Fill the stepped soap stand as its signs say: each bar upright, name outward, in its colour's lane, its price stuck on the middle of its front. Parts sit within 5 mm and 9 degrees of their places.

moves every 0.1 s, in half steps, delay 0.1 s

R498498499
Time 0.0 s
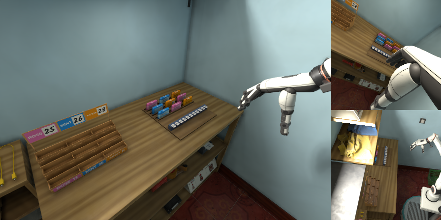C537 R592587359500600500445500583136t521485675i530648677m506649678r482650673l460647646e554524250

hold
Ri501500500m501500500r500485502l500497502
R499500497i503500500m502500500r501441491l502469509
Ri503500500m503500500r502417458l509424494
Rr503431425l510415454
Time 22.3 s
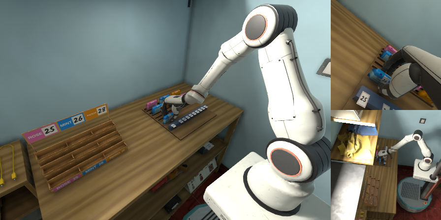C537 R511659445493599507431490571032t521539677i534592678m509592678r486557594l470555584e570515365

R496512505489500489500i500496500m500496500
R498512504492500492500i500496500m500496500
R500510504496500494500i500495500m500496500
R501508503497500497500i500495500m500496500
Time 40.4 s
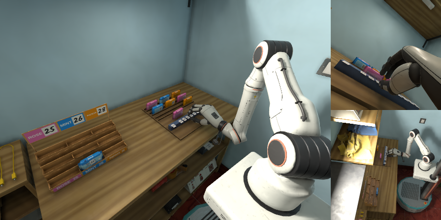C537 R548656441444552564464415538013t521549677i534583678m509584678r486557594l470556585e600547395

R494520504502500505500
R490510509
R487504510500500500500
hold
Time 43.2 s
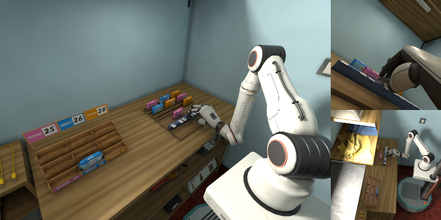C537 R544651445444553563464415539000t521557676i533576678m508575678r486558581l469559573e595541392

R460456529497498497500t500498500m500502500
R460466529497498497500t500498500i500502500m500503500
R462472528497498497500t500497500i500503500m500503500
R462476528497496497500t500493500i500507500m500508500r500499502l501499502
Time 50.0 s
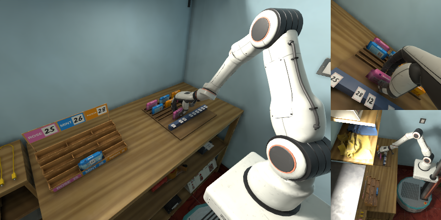C537 R527657458485598516431478569029t521541677i534592678m509592678r486557594l470556582e579517370

Rl500500502
R501498498
Rl501499501
Rt500504500i500498500m500498500
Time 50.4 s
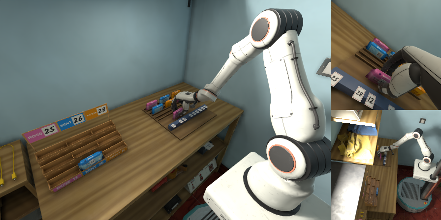C537 R527657458484597517432477569029t521541677i534592678m509592678r486557594l470556584e579517371

Rt500506500i500496500m500496500
Rt500506500i500495500m500496500
Rt500506500i500495500m500496500
Rt500500499i500498500m500501500
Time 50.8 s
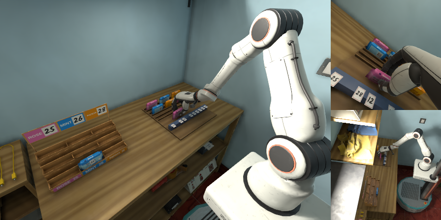C537 R527657458484597517432477569020t521546677i534587678m509588678r486557594l470555584e579517370

Rt500504498m500499499r500500499
Rt501509498i499497499m500497499r500500496l500501497
Rt501512497i499496498m500495498l501500496
R501496498r500500496l501501496
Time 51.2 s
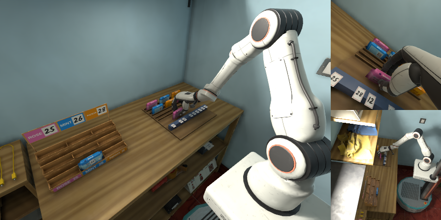C537 R527657458484597517431477569019t521547677i534587678m509588678r486557591l470556582e579517371

R504482495501496503500i499495498m500495498r500500496l501501496
R502466490504492506500i499495499r500500496
R490466476505494504500r500501496l500501497
R472480458501498503500r500501496l500501497
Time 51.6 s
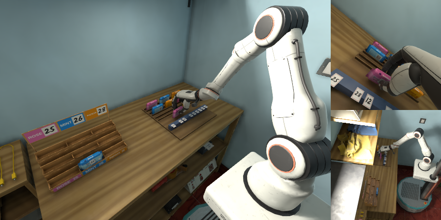C537 R525651454481596518430474566019t522548676i534587678m509588677r486557586l470558577e580514367

R443490433
R420494410500502500500r499501496l500501497
R411494398502502501500
R410494395
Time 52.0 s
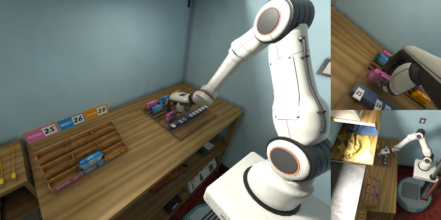C537 R510650438481596519431473567019t522548676i534587678m509588677r486558582l470559574e573509358

R412494394r500502498l500501498
R413494392499500502500
R413492392501502503500
R415494393r499502499
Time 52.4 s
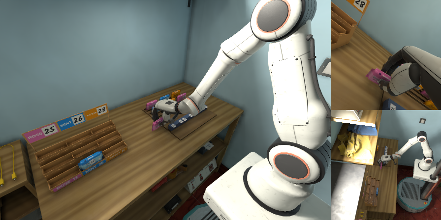C537 R489649412481596521431472567019t522548676i534587678m509588677r486560580l469560572e565506346

R414494395
R415494393
R414492395
R415492393
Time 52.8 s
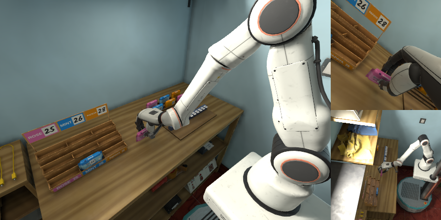C537 R470648389481596521431472567019t522548676i534587678m509588677r485561579l469560572e556506335

R415492393
R415492393499500502500
R414492395
R412494398499500502500
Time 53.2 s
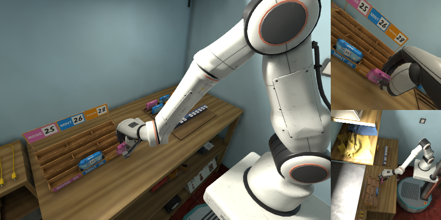C537 R453647369481596521432471567019t522548676i534587678m509588677r485561579l469560572e548509324

R407492401498502504500
R403492405
R399492410501502503500
R398492416501502503500
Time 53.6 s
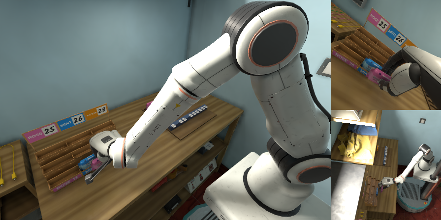C537 R431647348480596522433470568019t522548676i534587678m509588677r485561579l469560572e537516314

R401492422500502504500
R406490430
R417492455499500502500
R426492480499500502500
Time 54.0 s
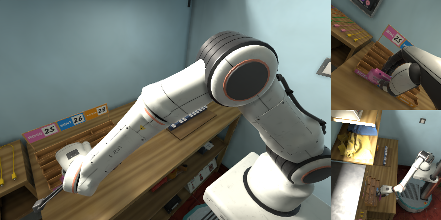C537 R410646333481595523434470569019t522548676i534587678m509588677r485561579l469560572e527526307

R441494506500502504500
R458492517
R480494516
R496494509
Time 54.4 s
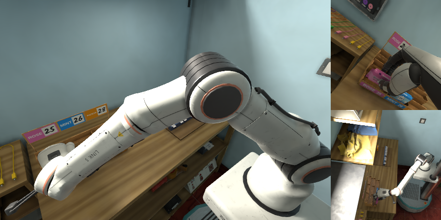C537 R400645334480595523435469570019t522548676i534587678m509588677r485561579l469560572e522532308

hold
hold
hold
R502498501
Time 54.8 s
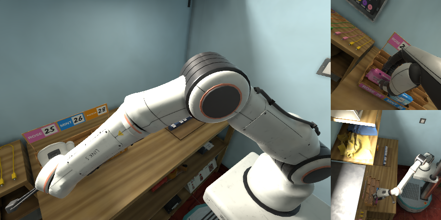C537 R400645335479595523435469570019t522548676i534587678m509588677r485561579l469560572e522532308

R501508503500504500500
R500524504499508497500
R500538504499508497500t500505499i500497500m500498500
R500538504t500499500i500499500m500499500
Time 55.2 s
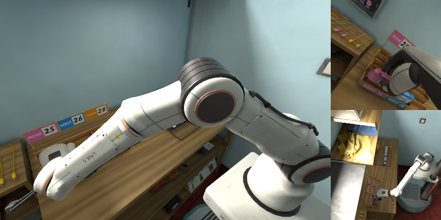C537 R400652336482595524438470573020t521547677i534587678m509588678r485561579l469560572e520536307

R501526503i500501500m500501500
R501508503t500499500i500502500m500502500
Rt500499500i500503500m500503500
Rt500497500i500503500m500503500
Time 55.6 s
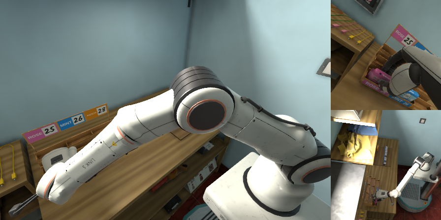C537 R400654336482595524438470573024t521545677i534590678m509591678r485561579l469560572e518539307

hold
R503498499
Rt500498500r501499502l500499502
Rm500499500r501495505l501496504
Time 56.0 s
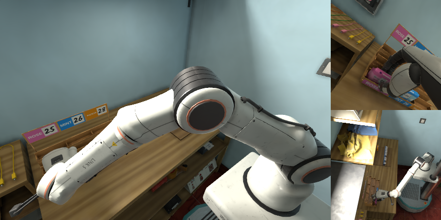C537 R400654336482595524438470573028t521543677i534591678m509593678r486561580l469560572e518539307

Rr501497508l500498506
R504498502l500499504
Rr500500503l500500502
R504496502r499500503l501500502
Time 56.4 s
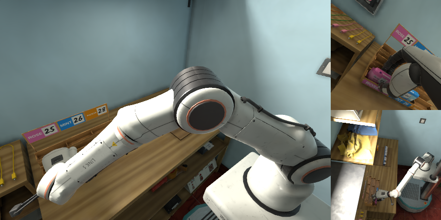C537 R400654336482595524438470573029t521542677i534591678m509592678r487557588l469557578e518539307

Rl501500502
Rr499500503l501500502
R503496499r500500503l500500502
R503480497505496504500r500500503l500500502
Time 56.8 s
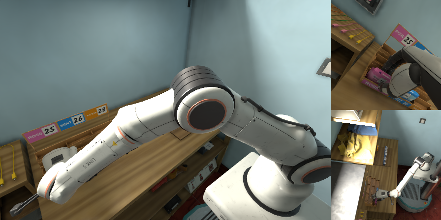C537 R400654336482595524438470573029t521542677i534591678m509592678r486557591l469557581e518538307

R507462494510492508500t500498500i500502500m500502500r500500503l500500502
R508438492503494503500t500497500i500503500m500503500l500500502
R508428492492498492500
R508438497488500488500l501499501
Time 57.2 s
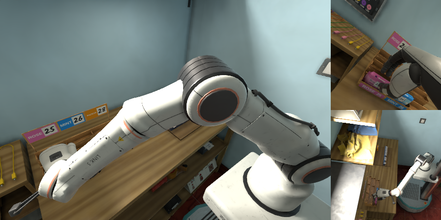C537 R401641335481595523436470570034t521539677i534594678m509594678r486557594l469557583e523531308

R511462505488500488500l501499501
R533482529493500491500
R559492555498502495500
R581500577502502494500
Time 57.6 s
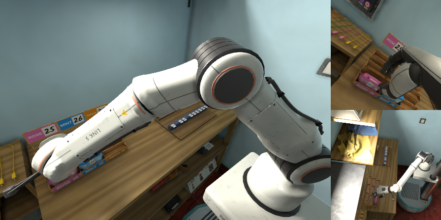C537 R408638341486597519435476572034t521539677i534594678m509595678r486557594l470556584e529524312

R589500587508502492500
R595500594511504494500
R597502595513504495500
R596502597513502495500
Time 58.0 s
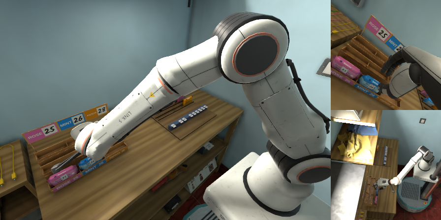C537 R428638361490596526435474571034t521539677i534594678m509595678r486557594l470556584e538515318

R596502597513502495500
R594502596512502496500
R594504596512502498500
R594504598509504499500
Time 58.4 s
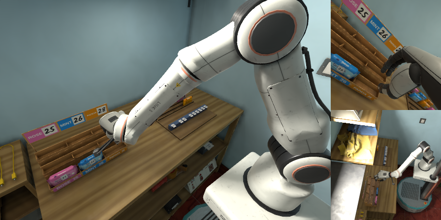C537 R451639385492593535435469569034t521539677i534594678m509595678r486557594l470556584e546510325

R594504598508504501500
R595502600508504501500
R595504598506504502500
R593504599505506504500
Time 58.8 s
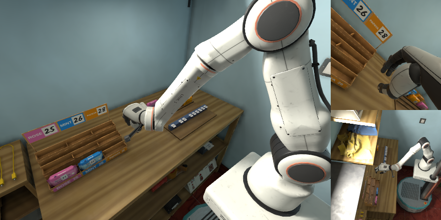C537 R468640404491592538437465569034t521539677i534594678m509595678r486557594l470556584e554507334

R593504599504506506500
R593502599501506507500
R595502600499506508500
R595502605500506511500
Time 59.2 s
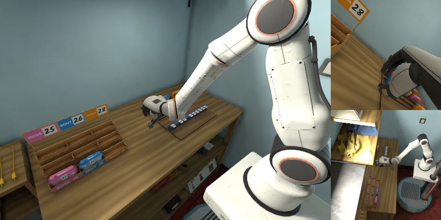C537 R488641426488591539442462572034t521539677i534594678m509595678r486557594l470556584e562507343

R599504606500504511500
R599504606498504510500
R595504605495502511500
R589504598498500510500
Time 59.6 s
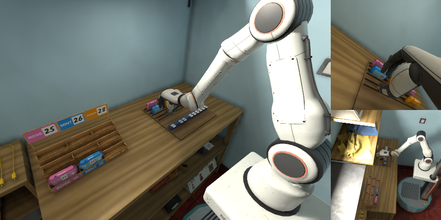C537 R508642449481591536446459574034t521539677i534594678m509595678r486557594l470556584e570509356

R582504589499500508500
R573502580497500507500
R568500576498498506500
R563502572498496504500
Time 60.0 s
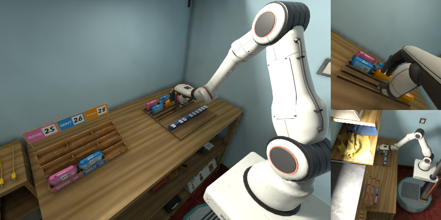C537 R524643468475591533448458574034t521539677i534594678m509595678r486557594l470556584e579514367

R563502572499494502500
R560502569499494502500
R557500565500494500500
R553500559499494497500
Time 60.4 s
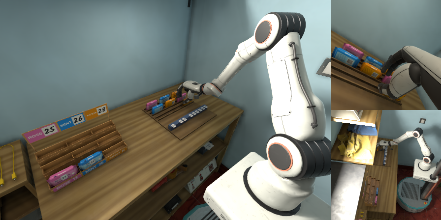C537 R539644484472591530444459572034t521539677i534594678m509595678r486557594l470556584e586520376

R549500555500494496500
R542500550500494496500
R536500543502494496500
R529498534502496496500
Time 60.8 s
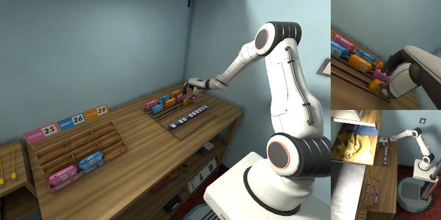C537 R548645495474592528439462569034t521539677i534594678m509595678r486557594l470556584e591526382

R524498525502496496500
R514498514502498496500
hold
R499496497
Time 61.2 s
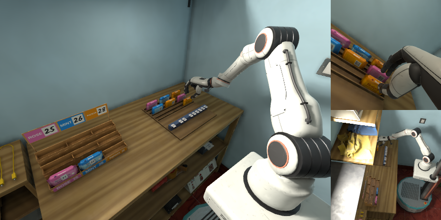C537 R550645498475593528437463568034t521539677i534594678m509595678r486557594l470556584e593529384

hold
hold
hold
R497498497
hold
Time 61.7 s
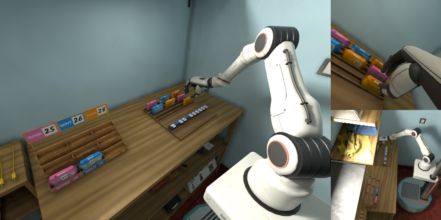C537 R550645498475593528438462569034t521539677i534594678m509595678r486557594l470556584e592528384

hold
hold
R496516500495500496500
R492538503490500492500t500503500i500496500m500497500
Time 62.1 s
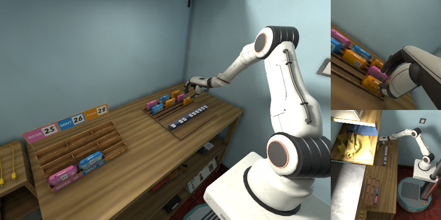C537 R550646498475593528437463569034t521539677i534594678m509595678r486557594l470556584e592529384

R492548503490500492500t500505500i500494500m500495500
R497540501493500495500t500505500i500494500m500495500
R501522498t500505500i500493500m500495500
R501506498501500498500t500504500i500493500m500495500
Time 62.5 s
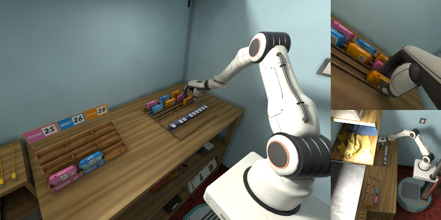C537 R549656498480596521435471571023t521544677i534587679m509589678r486557594l470556584e591534388

Rt500504500i500498499m500495500
Rt500501500i499497499m500499500
Rt501505498i499495498m499499499r500500499
Rt501509497i499493498m499497498r500500496l500500497
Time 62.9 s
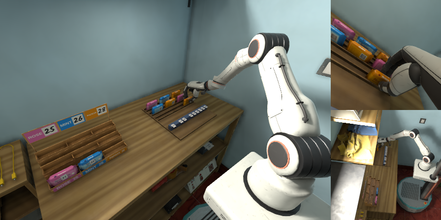C537 R549656498481596522435471570020t521545677i534585678m509586678r486557594l470556584e590534388

R502494496t501512497i499493498m500496498l501501496
R502480494r500500496
R506466492r500500496l501501497
R521466476r500500496l501501497
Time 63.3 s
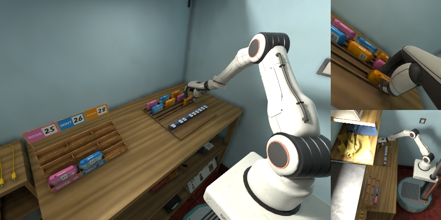C537 R549654498480596522435471570018t521546677i534584678m509586677r486557589l470557580e591532386

R534476460498500499500r500501496l500501497
R525488445496500498500r500501496l500501497
R500494433
R459498416498500499500r500501496l500501497
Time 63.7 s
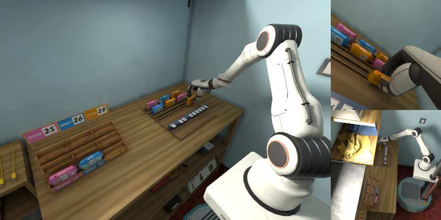C537 R554649489481596521436472571018t521545677i534584678m509586677r486558584l470558576e593524380

R426500402
R406502398498500499500
R399504399r499502498l500501498
R400504406496498498500
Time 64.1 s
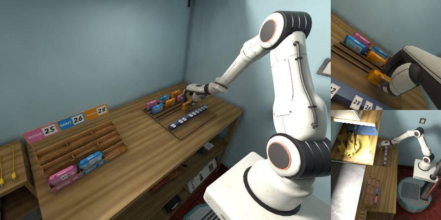C537 R538650469481596521436472572018t521545677i534584678m509586677r486558581l469559573e584515370

R408504414
R425504430497498497500r500502499
R444508446495498496500t501508498i499496499m499498499r500501499
R471518471493500495500t500503500i500499500m500499500r500499500
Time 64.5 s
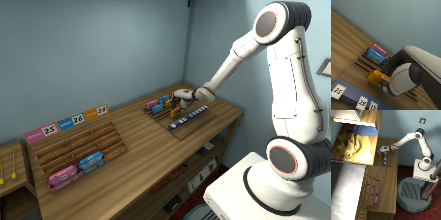C537 R520651452484597519435475572018t521545677i534584678m509586677r486561579l469560572e576512363

R492528488493500495500t500499500i500501500m500501500
R502520496t500499500i500501500
R503504499t500498500i500502500m500502500
Rt500498500i500502500m500503500
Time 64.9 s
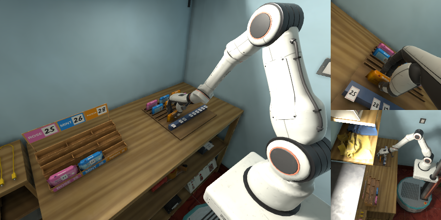C537 R517656449487598516434479573022t520544677i534586678m509587678r486559580l469560572e574514365

Rt500495500i500507500m500506500r500500502l500499502
Rt501497500r500499505l501496504
Rm500502500l500498506
Rr500498509l502497505
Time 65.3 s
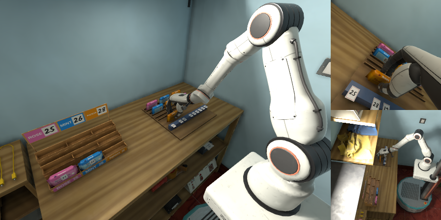C537 R518656449487598516434479573032t521540677i534592678m509593678r486559583l469557575e574514365

R503498499r500499507l501499507
Rr500499506l501499506
Rm500501500r500500503
Rr500500503
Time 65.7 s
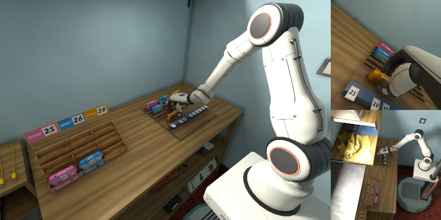C537 R518656449487598516434479573032t521540677i534593678m509592678r486557592l470555583e574514365

Rl501500501
R503490499503500503500
R503478497510500508500
R508468492515500515500t500507499i500493499m500495500
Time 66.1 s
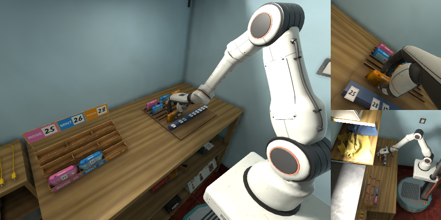C537 R518654450484597519435475572032t521540677i534593678m509593678r486557594l470555584e575513364

R514466486521500522500m500490500
R523472477527500524500t500506500i500494500m500495500
R535484463527500524500t500504500i500496500m500495500
R539496458527500524500t500503500
